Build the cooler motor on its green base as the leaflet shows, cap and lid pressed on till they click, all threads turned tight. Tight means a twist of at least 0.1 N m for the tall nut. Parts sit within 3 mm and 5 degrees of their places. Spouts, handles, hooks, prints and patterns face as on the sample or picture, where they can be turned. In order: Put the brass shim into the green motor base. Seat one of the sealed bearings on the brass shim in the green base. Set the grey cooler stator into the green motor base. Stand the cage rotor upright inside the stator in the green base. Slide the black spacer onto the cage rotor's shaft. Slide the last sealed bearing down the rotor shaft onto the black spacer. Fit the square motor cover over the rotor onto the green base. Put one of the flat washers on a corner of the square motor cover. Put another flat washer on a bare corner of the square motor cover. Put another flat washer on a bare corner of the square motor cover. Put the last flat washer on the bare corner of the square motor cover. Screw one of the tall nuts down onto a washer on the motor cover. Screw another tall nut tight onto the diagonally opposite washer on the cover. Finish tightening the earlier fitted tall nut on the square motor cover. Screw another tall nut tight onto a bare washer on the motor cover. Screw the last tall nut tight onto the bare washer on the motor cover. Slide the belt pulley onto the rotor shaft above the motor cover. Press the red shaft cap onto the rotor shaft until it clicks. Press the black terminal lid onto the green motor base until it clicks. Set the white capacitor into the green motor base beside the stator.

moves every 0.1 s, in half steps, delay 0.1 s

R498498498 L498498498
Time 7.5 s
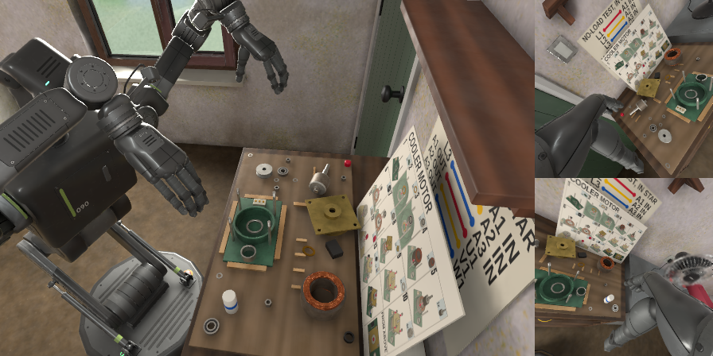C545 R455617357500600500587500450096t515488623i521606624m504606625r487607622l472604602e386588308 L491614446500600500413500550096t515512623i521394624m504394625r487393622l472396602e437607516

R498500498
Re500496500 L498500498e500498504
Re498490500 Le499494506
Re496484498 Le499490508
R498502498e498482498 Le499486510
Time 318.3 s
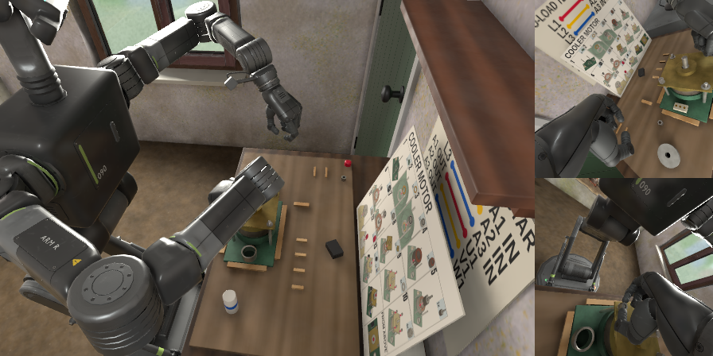C545 R473664377507599510419500559003t518533606i519558608m506544573r490540565l479539559e450607297 L505648434500600500427500568009t517470606i518436608m506457574r490460566l478461560e448601519

Rt500507497i501491496m500500497r500500497l501501497
R499498498500504500500i502491496m500500497r500500497
R499500498500528500500m500500497r500500497l500500498e488490484
R501500498498558499500m500500497r500500497l500500498
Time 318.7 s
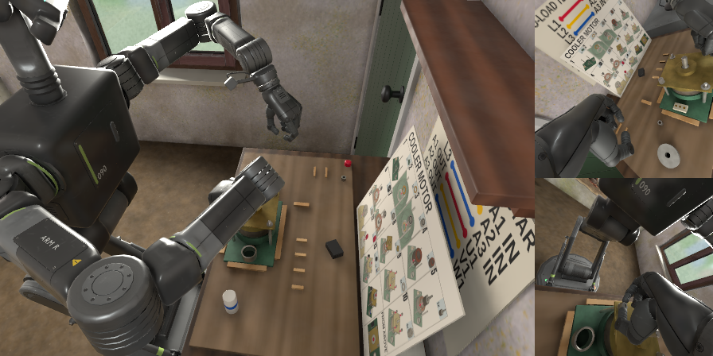C545 R473663377507599510419500559002t518534606i518558608m506544569r490540561l479540555e450607297 L505648434500600500427500568009t517470606i518436608m506457574r490460566l478461560e448601519

R501500498499588498500
R501500496499604498500m500500497r500501497l500501498e447466445
R499500496501602498500e452444459 Le498494499
R501500496501588498500e464430481
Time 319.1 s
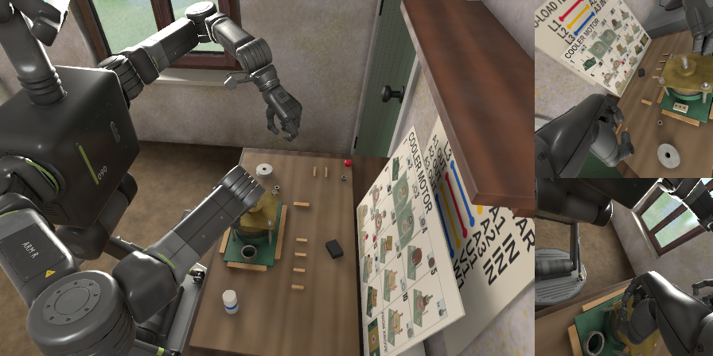C545 R474663377511599504460501592002t518534606i519558608m506544566r490540558l479540553e443602288 L505648434500600500427500568009t517470606i518436608m506457574r490460566l478461560e448601519

R501502496500580500500m500501498r499501499l500501499
R501502496500572500500e482422511
R499502496502562499500
R499502496501558498500i501491495r500502499e494472507
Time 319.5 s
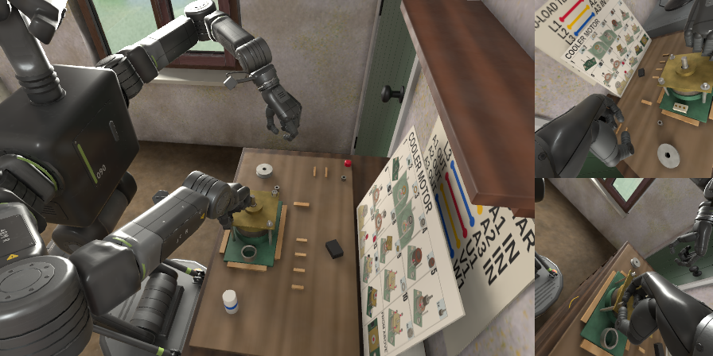C545 R474663376512599497515501599003t518534606i519558609m506545563r490542556l478542551e437588287 L505648434500600500427500568009t517470606i518436608m506457574r490460566l478461560e448600518

R499502496500556500500e502520492
R499502496500568500500e514562487
R499502496500582500500e527582493
R500502494500596500500e542572519
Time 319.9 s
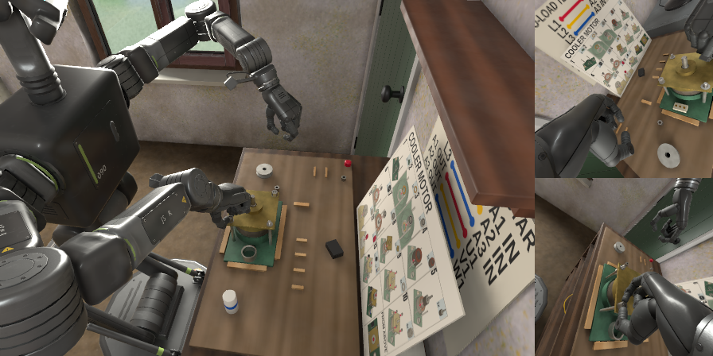C545 R474663376510599494547501588003t517534606i519558609m506545563r490543556l478542551e437589287 L505648434500600500427500568009t517470606i518436608m506457574r490460566l478461560e448600518

R500502494501608498500
R500500494499616498500t501505498
R499500496499618498500e573492605
R500500494498620499500e567484613
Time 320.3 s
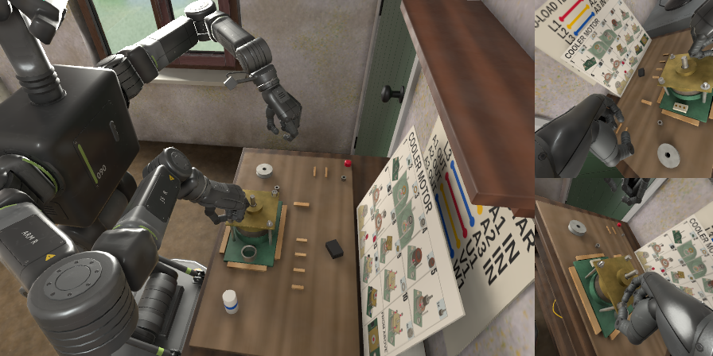C545 R474663376503599489595500531003t518534606i519558609m506545563r490543556l478542551e448598295 L505648434500600500427500568009t517470606i518436608m506457574r490460566l478461560e448600518

R497500495498620499500e550466615
R497500495498620499500e534452610
R497500495498620499500e520446602
R497500495498622499500e511454589
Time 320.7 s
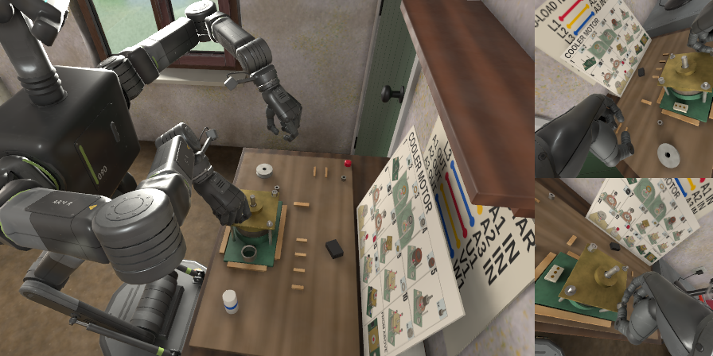C545 R473664375494599490588501452003t518533606i519557608m506545563r490543556l478542551e458592317 L505649434500600500427500568009t517470606i518436608m506457574r490460566l478461560e448601518

R497500497498620499500e505462576
R497500497498614499500e498464562
R497498497500600500500e498476543
R497498497500576500500
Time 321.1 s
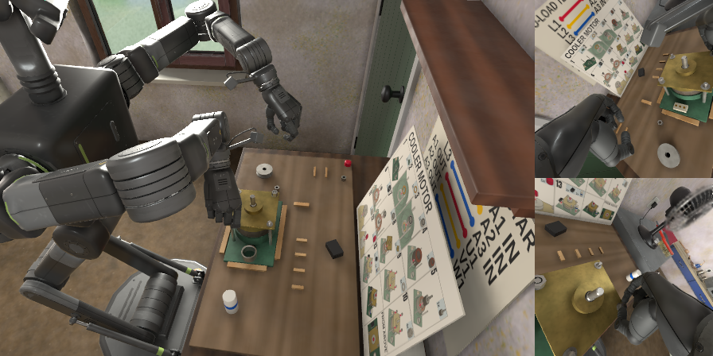C545 R473664375488599497525500403003t518533606i519557608m506545563r490543556l478542551e459584332 L505648434500600500427500568009t517470606i518436608m506457574r490460566l478461560e448600518

R497498497500544500500
hold
hold
hold
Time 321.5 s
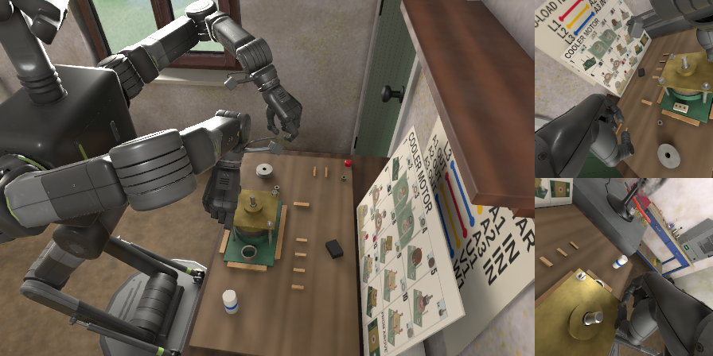C545 R473664376488599501490500401003t518533607i519557608m506545563r490543556l478542551e459583334 L505648434500600500427500568009t517470606i518436608m506457574r490460566l478461560e448600518

Rt500503499i500496498
Rt500499500i500501500
hold
Rt500498500i500502500
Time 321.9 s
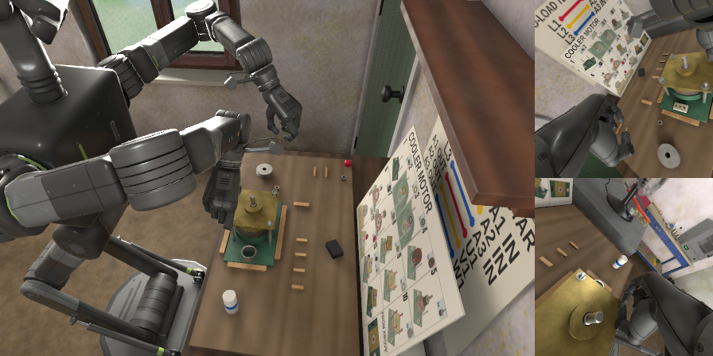C545 R473664376488599501490500401003t518533607i519557608m506545563r490543556l478542551e459583334 L505648434500600500427500568009t517470606i518436608m506457574r490460566l478461560e448600518

R499500498t500497500i500503500
Rt500495501i500504500
Rt500495501i500504500
Rt500498500i500503500m500500501r500499501l500500501
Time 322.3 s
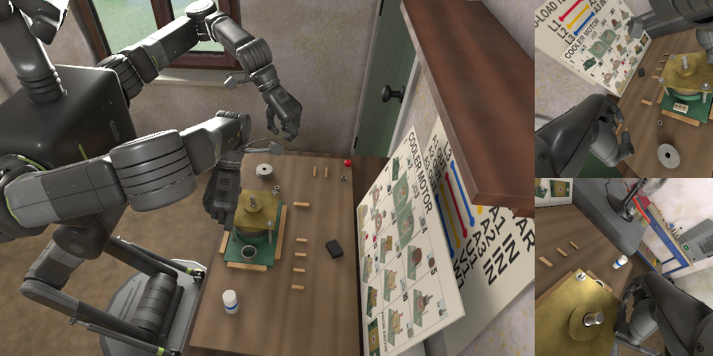C545 R473664375488599501490500401010t518528607i519561608m506545563r490543556l478542551e459583334 L505648434500600500427500568009t517470606i518436608m506457574r490460566l478461560e448600518

Rt500502499i499503499m500499505r500498504l501498503
Rm500498507r500499503l501497504
Ri499501500m500499508r500498506l501498505
Ri499500500m500500506r500499504l500499504
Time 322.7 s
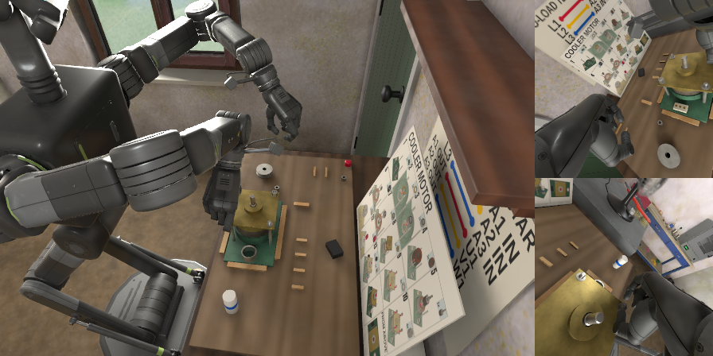C545 R473664375488599501490500401010t518529607i518564608m506543569r490542559l479539554e459583334 L505648434500600500427500568009t517470606i518436608m506457574r490460566l478461560e448600518

R499498498500480500500m500501504r500500504l500500503
R499498498500452500500r500500502
R499498498500420500500r500500502l500500502
R499498498502398501500m500500501r500500502e486474483
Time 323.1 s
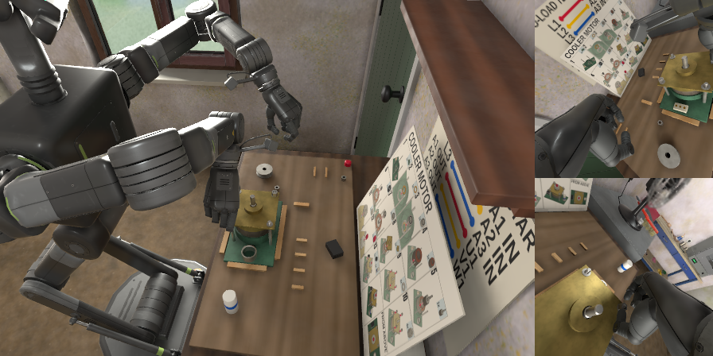C545 R473664375488599498511500401010t518529606i518564608m506544573r490541564l478539558e459583334 L505648434500600500427500568009t517470606i518436608m506457574r490460566l478461560e448600518

R501498498502386501500r500500502
R501498498500384500500
R501498498500382500500r500499501e476476441
R500498500500382500500
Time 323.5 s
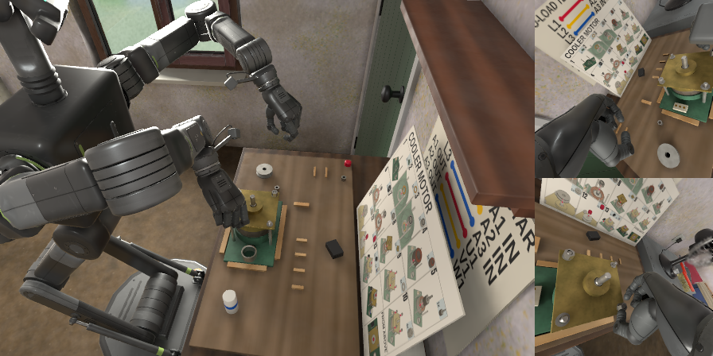C545 R473664375491599492571500430010t518529606i518564608m506544574r490541566l478539559e456578328 L505648434500600500427500568009t517470606i518436608m506457574r490460566l478461560e448600518

R498498499500382500500
R498500499500382500500e457500398
R498500499502380501500
R498498499502382501500e441506401
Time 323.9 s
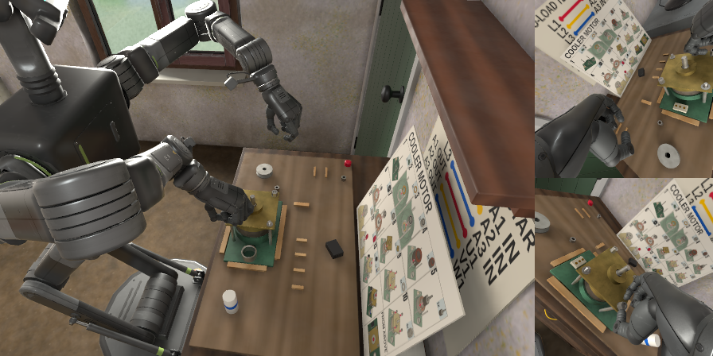C545 R474664375501599487599501514010t518529606i518564608m506544574r490540566l478539559e449576311 L505649434500600500427500568009t517470606i518436608m506457574r490460566l478461560e448600518

R498498499502388501500
R498498499502396501500e452478457
R498500499502410501500
R502496501502438499500
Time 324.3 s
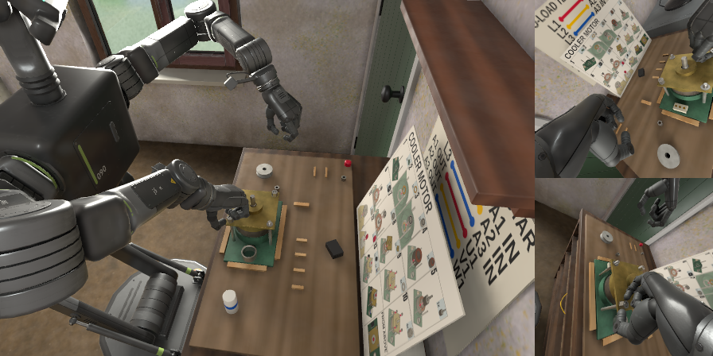C545 R473664376509599491563501578010t518529606i518564608m506544574r490540566l478539559e439575296 L505648434500600500427500568009t517470606i518436608m506457574r490460566l478461560e448600518

R502496501502462501500e488452532
R500498500502476501500e493450544
R499498496500478500500e495460538
R499498498500478500500
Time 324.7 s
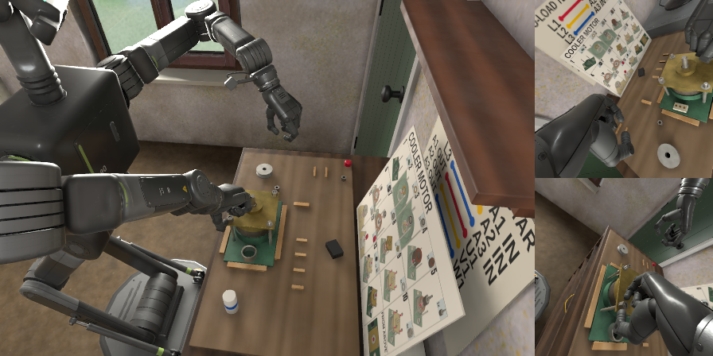C545 R473664376511599495539500592010t518529606i518564608m506544574r490540566l478539559e436565301 L505648434500600500427500568009t517470606i518436608m506457574r490460566l478461560e448600518

R500498500500478500500
R498500499502478501500
R497500497500478500500
R497498497500476500500e505572449
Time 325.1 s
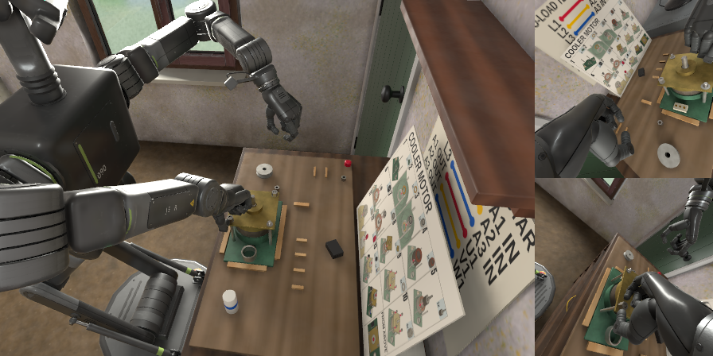C545 R474664376511599497526500597010t518529606i518564608m506544574r490540566l478539559e436570298 L505648434500600500427500568009t517470606i518436608m506457574r490460566l478461560e448600518

R498498499500474500500
R496500499500456500500e510602453
R496498499500434500500e518626461
R497498497500416500500
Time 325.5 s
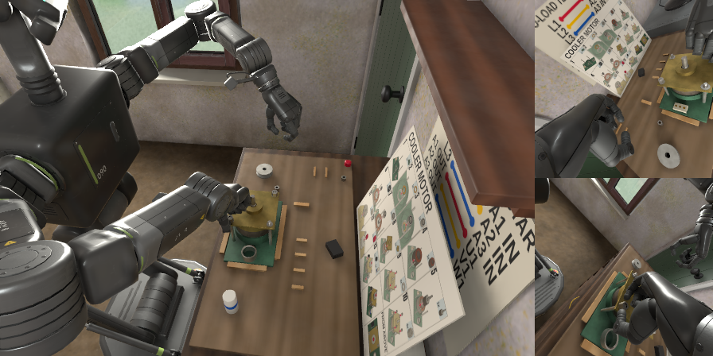C545 R473664376512599499501501600010t518529606i518564608m506544574r490540566l478539559e438585289 L505648434500600500427500568009t517470606i518436608m506457574r490460566l478461560e448600518

R497498495502398501500
R496498499502390501500
R496498499502400501500
R498498499500420500500e544516555
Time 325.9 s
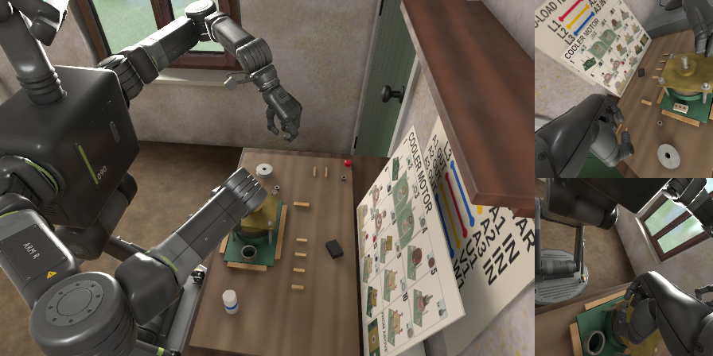C545 R473664376509599508438500579010t518529606i518564608m506544574r490540566l478539559e445604290 L505648434500600500427500568009t517470606i518436608m506457574r490460566l478461560e448600518

R496498499500452500500
hold
hold
hold
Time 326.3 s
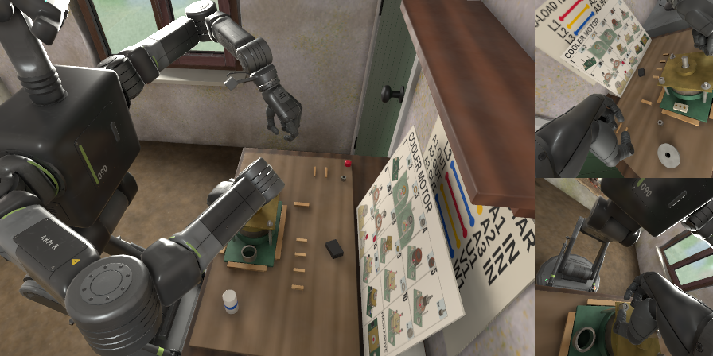C545 R473664376506599510419499558010t518529606i518564608m506544574r490540566l478539559e450606297 L505648434500600500427500568009t517470606i518436608m506457574r490460566l478461560e448600519

hold
Rt500505500i501495500
hold
Ri501495500
Rt499500500i500495500
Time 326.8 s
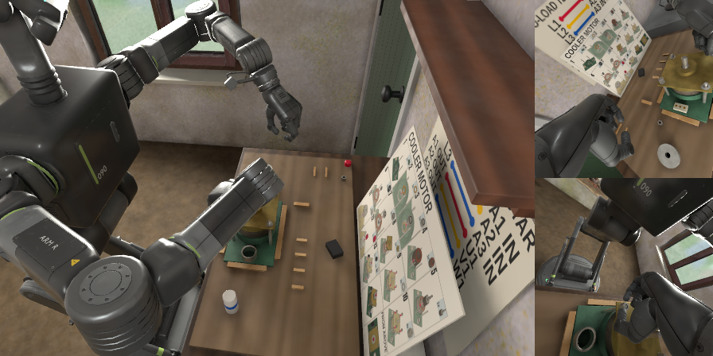C545 R473664376507599510419499558005t518533606i518561608m506544574r490540566l478539559e450606297 L505648434500600500427500568009t517470606i518436608m506457574r490460566l478461560e448600518

Rt499497500i500495500
Rt500498499i500499499
Rt501511494i502491493m500500498r500500498l501500499
Rt502521488i504482486m500500497r500500497l501500497
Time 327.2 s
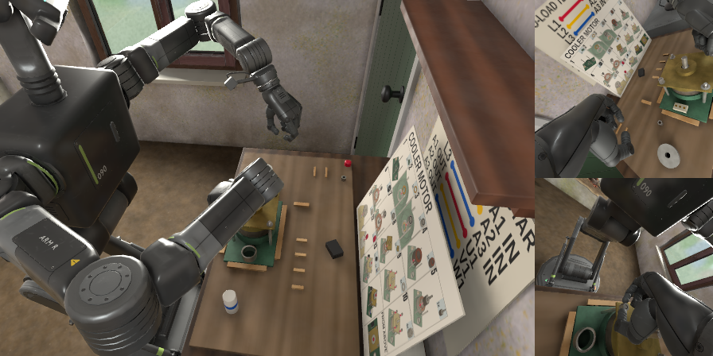C545 R473664376507599510419499558004t517531607i518558609m506544574r490540566l478539559e450606297 L505648434500600500427500568009t517470606i518436608m506457574r490460566l478461560e448600518

Rt503525484i505477482m500500497
Rt503523486i505478484m500500497r500500497
Rt502520488i504480486m500500497r500500497l501501497
Rt502517490i503482488m500500497
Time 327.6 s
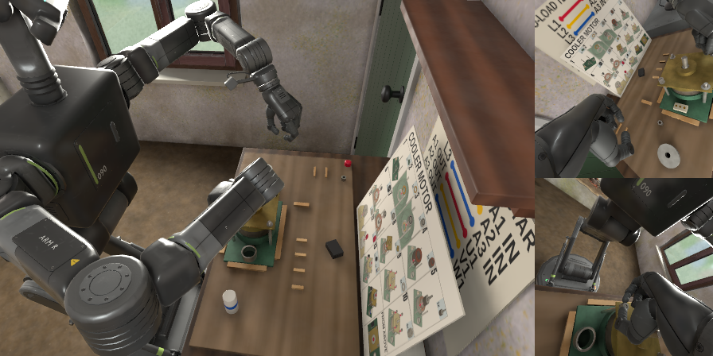C545 R473664376507599510419500558002t518534606i519558608m507544571r490540563l479539557e450606297 L505648434500600500427500568009t517470606i518436608m506457574r490460566l478461560e448600518

Rt502519488i504480486m500500497r500500497
Rt503522486i505477483m500500497r500500497l500500498
R498500499498518499500t503524484i505476481m500500497l500500498
R498500499498546499500t504525483i506475480m500500497r500501497
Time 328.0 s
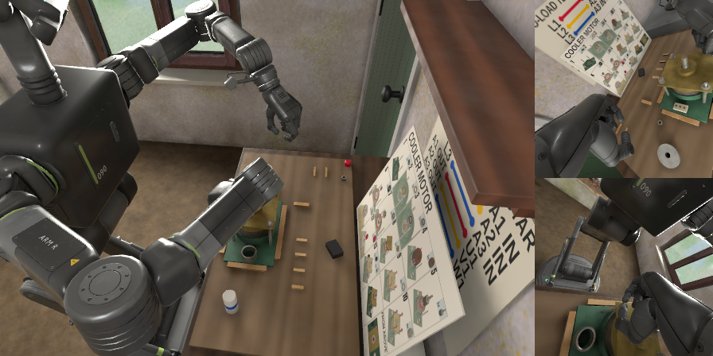C545 R473664376507599510419500558002t518534606i519558608m507544567r490540560l479540554e450606297 L505648434500600500427500568009t517470606i518436608m506457574r490460566l478461560e448600518

R498502499498578499500m500500497l500501499e462484453
R500502500501602498500m500501498l500501499
R500502500501604498500e451452452
R501502498502594499500m500501499r499501499l500501499e458434473
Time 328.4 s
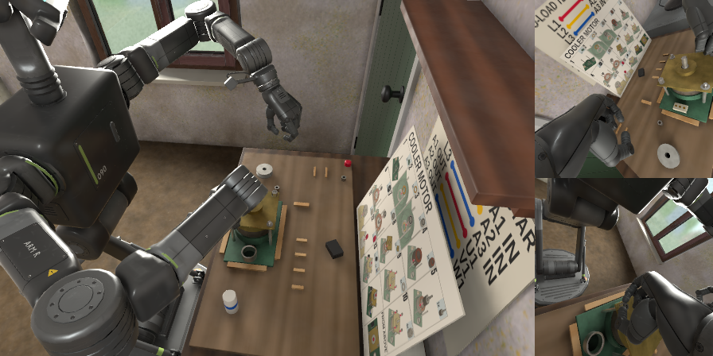C545 R473664376510599506445501583002t518534606i518558608m507544564r491541557l479540552e444603289 L505648434500600500427500568009t517470606i518436608m506457574r490460566l478461560e448601518

R502502499500582500500
R502502499500574500500
R503502497500566500500r500502499
R501502496502560501500e492456512
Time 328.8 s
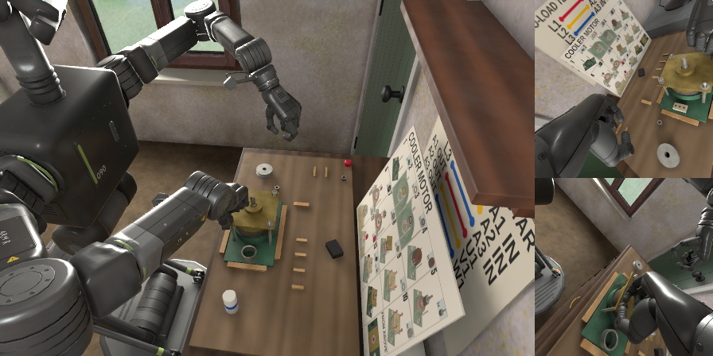C545 R473664376512599498510501600002t519535606i518558608m507545563r490541556l478542551e437589286 L505648434500600500427500568009t517470606i518436608m506457574r490460566l478461560e448600518

R501502496500558500500e501502498
R501504496500562500500e510546488
R501504496500578500500e523560499
R502502494501590498500
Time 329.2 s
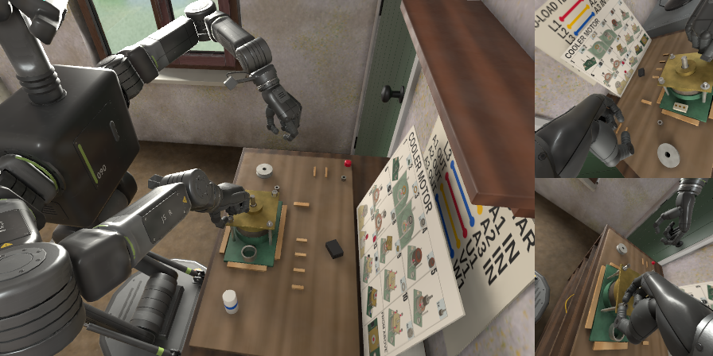C545 R473664376510599493549501587002t520535606i518558608m507545563r490543556l478542551e437587287 L505648434500600500427500568009t517470606i518436608m506457574r490460566l478461560e448600518

R504502495499604498500
R504502495499612498500
R502502494501620498500e571502600
R502502494501622498500
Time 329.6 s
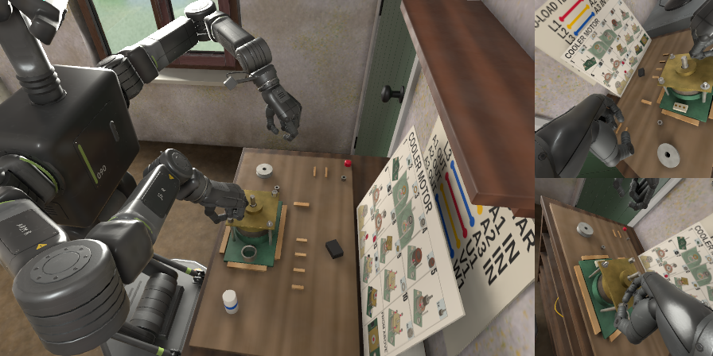C545 R473664376504599489592501539002t520535606i518558608m507545563r490543556l478542551e447593295 L505648434500600500427500568009t517470606i518436608m506457574r490460566l478461560e448600518

R502502492498620499500t501524483i507474479e556504608
R500502492498620499500e541486608
R498500493498620499500e529476600 Le500508500
R498500493498618499500e516470586
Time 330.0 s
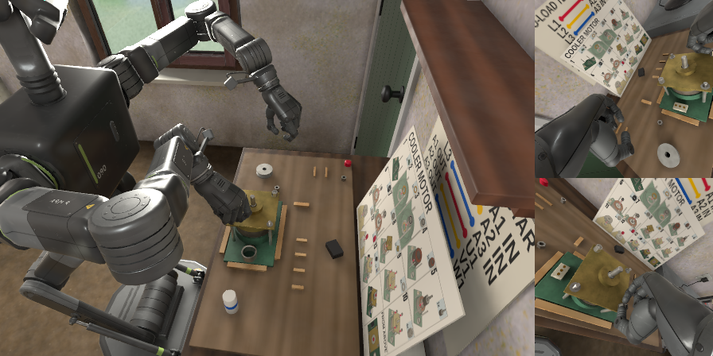C545 R474664376494599490591501458002t520535606i518558608m507545562r490543556l478542551e457592316 L505648434500600500427500568009t517470606i518436608m506457574r490460566l478461560e448600518

R496500493498620499500e508468579
R496500493498620499500e499456568
R495500494498608499500e498470549
R495500494498588499500e499486531
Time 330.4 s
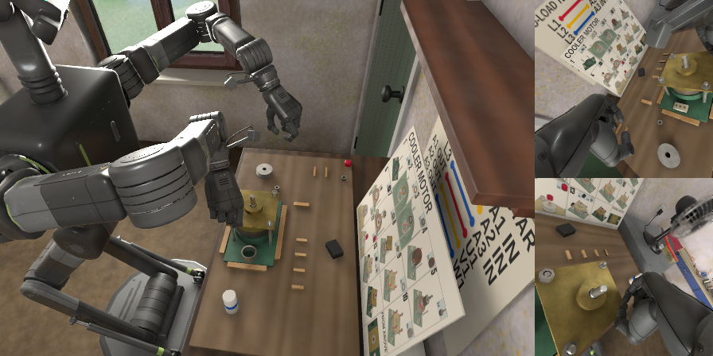C545 R473664376489599496542501409002t519534606i518558608m507545562r490543556l478542551e459585331 L505649434500600500427500568009t517470606i518436608m506457574r490460566l478461560e448601518

R495500494500556500500
R495500496500526500500e499496510
hold
hold
